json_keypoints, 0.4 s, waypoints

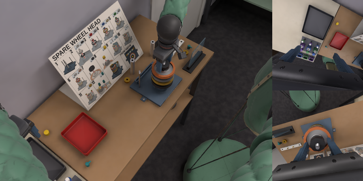R 524 8 1036, 0 0 -100, 19 98 0, 61. L 708 594 1186, 0 0 -100, 0 -100 0, 110. Camera 298 659 1903, 26 -47 -84, -88 -47 -1
{"right": {"points": [524.0, 7.5, 1156.3, 516.7, -32.3, 1036.2, 531.8, 47.7, 1036.4]}, "left": {"points": [708.3, 594.4, 1305.8, 708.1, 529.1, 1185.9, 708.2, 659.1, 1185.7]}}

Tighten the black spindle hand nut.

{"right": {"points": [524.1, 7.4, 1155.7, 520.4, -12.8, 1035.7, 528.1, 27.9, 1035.7]}, "left": {"points": [708.3, 594.2, 1305.7, 708.1, 529.1, 1185.7, 708.2, 659.1, 1185.6]}}
